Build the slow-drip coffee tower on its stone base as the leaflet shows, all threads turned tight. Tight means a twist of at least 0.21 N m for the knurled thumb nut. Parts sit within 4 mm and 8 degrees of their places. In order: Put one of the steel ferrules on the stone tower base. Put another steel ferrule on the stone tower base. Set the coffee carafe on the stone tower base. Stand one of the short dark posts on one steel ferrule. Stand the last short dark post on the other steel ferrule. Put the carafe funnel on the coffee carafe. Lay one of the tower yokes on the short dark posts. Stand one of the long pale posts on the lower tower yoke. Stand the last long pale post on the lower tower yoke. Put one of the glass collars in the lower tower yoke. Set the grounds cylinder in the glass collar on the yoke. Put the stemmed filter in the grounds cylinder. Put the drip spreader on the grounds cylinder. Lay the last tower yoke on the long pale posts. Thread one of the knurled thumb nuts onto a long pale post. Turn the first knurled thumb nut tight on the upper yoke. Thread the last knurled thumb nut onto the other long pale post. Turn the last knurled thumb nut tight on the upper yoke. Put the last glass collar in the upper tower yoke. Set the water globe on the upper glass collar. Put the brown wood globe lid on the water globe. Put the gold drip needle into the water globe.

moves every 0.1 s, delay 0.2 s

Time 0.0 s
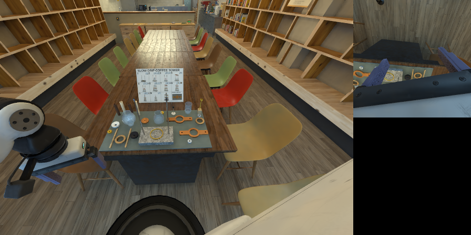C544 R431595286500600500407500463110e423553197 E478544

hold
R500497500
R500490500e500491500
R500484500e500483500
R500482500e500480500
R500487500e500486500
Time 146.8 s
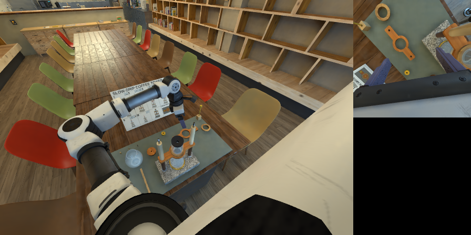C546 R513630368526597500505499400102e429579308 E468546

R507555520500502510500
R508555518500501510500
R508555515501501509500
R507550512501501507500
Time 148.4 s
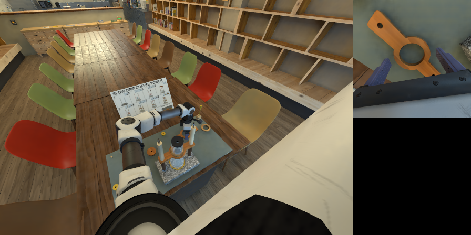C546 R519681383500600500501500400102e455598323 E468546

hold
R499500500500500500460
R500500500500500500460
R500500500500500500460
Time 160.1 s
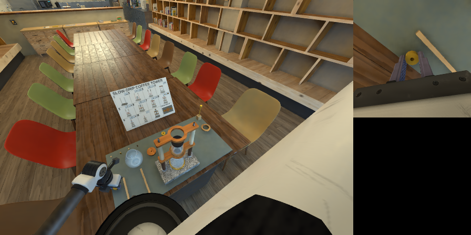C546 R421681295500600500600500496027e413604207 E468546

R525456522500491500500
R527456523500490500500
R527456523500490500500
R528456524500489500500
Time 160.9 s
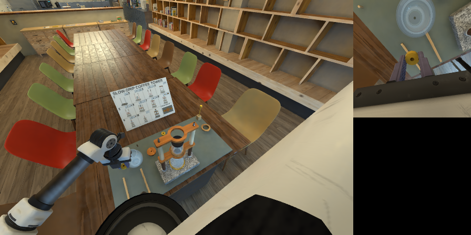C546 R439648311499600500598501520027e405595227 E468546

R533457520500487500500e496466544
R534458519500487499500
R535459517500486499500e504462541
R536458516500486500500e508449539
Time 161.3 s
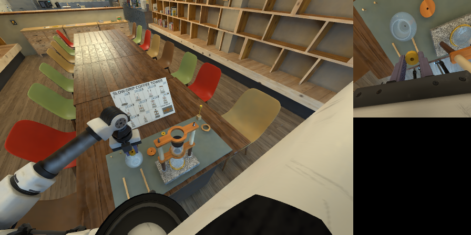C546 R452629319499600500592500538027e402582245 E468546

R538459514500486500500e511452537
R540461513500487500500
R542464512500487499500
R545468510500487499500
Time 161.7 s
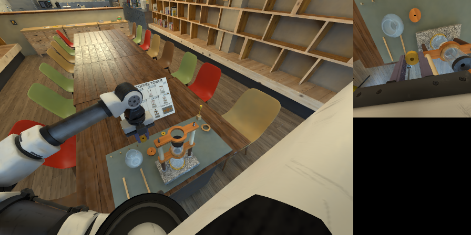C546 R466615325500600500585500553027e405565261 E468546

R549473509500487500500e523474541
R552478509500488500500e527480545
R554484508500489500500e530481544
R555490507500489499500
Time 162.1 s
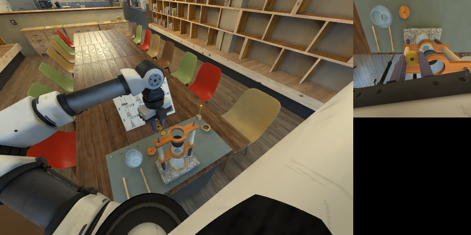C546 R486599330500600500572500570027e413552277 E468546

R556495506500490499500e536489543
R555499506500491500500e536500545
R545502505500493500500e532501536
R533502503501495500500e524497522
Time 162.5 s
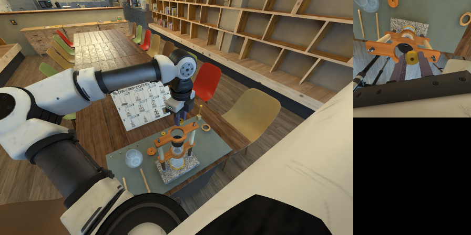C546 R509594333500600500560500580027e427545295 E468546

R517501501e512497510
R506500500500499499500e504499503
hold
hold
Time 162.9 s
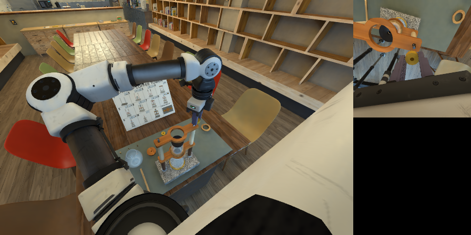C546 R523595334500600500554500584027e437544306 E468546

R498502504
R496504507
R495506508
R496506506
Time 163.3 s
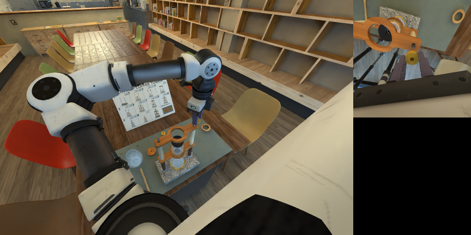C546 R523595334501600500554500584027e437545306 E468546

R498506504
R499507501
R500508500
R500509500
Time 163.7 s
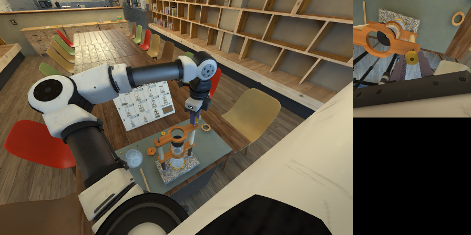C546 R522597337501600500554500584027e436546306 E468546

R500509500
R500508500
R500505500
hold
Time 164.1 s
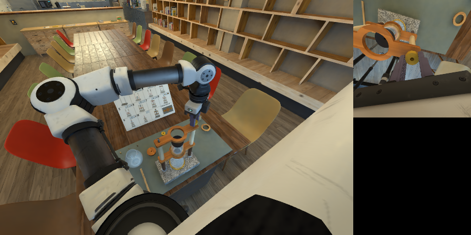C546 R522601337501600500554500584027e436548306 E468546

hold
R500501500500514500500
R500501500500529500500
R500501500500543500500e500519508
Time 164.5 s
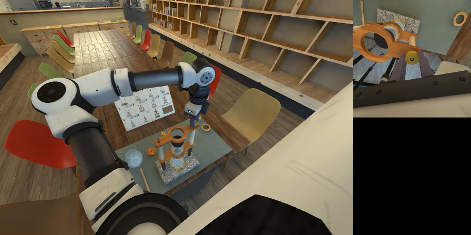C546 R522602337501600500554500584027e436548306 E468546

R500501500500551500500
R501501500500556500500
R501501500500557500500
R501501500500557500500e501513505
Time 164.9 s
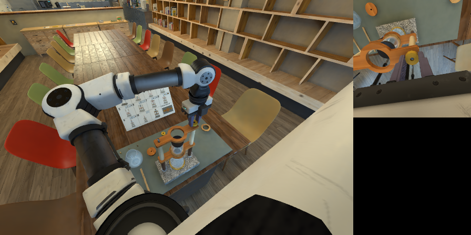C546 R522602337500600500589500545027e436554309 E468546

R500501500500558500500e500504501
R500501500500558500500e500504501
R501501500500557500500e499498499
R501501500500557500500
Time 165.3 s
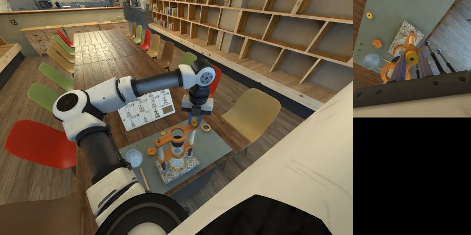C546 R522602337500600500595500468027e436559311 E468546

R501501500500557500500e500500500
R501501500500557500500e500500500
R501501500500557500500
R501501500500557500500e500499500
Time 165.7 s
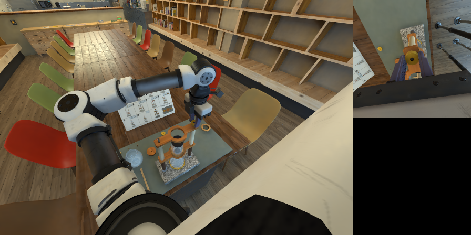C546 R522602337500600500542500409027e436559311 E468546

R501501500500557500500
R501501500500557500500e500497499
R501501500499557500500e499498499
R501501500500556500500
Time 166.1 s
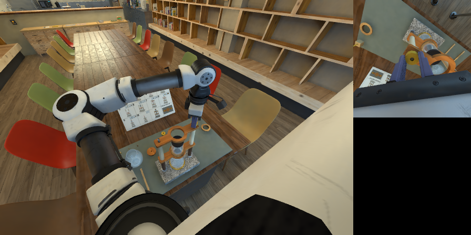C546 R522602337500600500464501407027e436560311 E468546

R501501500500556500500e500500500
R501501500499557500500e499500500
R501501500500557500500e500497499
R501501500500557500500e500499500
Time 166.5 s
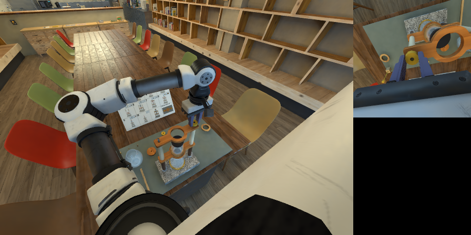C546 R522602337500600501413500451027e436560311 E468546

R501501500500557500500
R501501500500557500500
R501501500500555500500
R501501500500546500500
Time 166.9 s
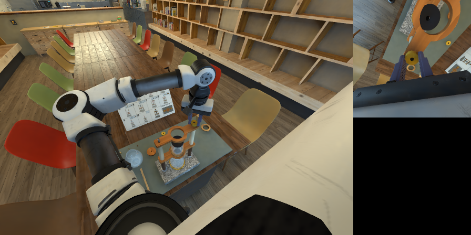C546 R522603337500600500408500538027e436560311 E468546

R501501500500535500500
R501501500500520500500
hold
hold
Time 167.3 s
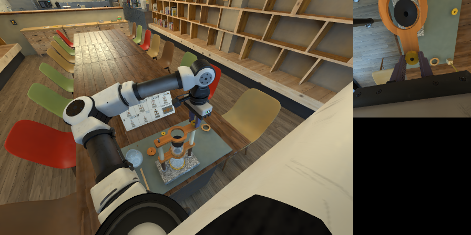C546 R522603337500600500450500586027e437566313 E468546

hold
R501501500500499500512
hold
hold
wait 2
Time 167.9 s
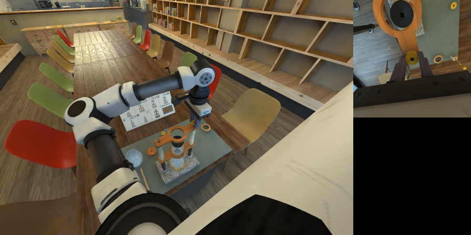C546 R522603337500600500456500590027e437567313 E468546

hold
R499500500500493500500
R499500500500480500500
R500500500500465500500
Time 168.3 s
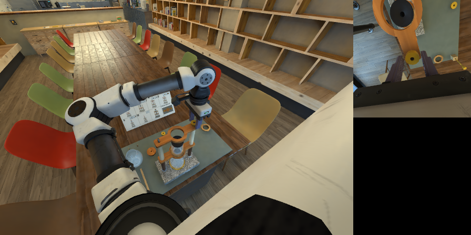C546 R522603337501600500456500590039e437567313 E468546

R500499500500454500500
R500500500500448500500
R500500500500445500500
R500500500500445500500
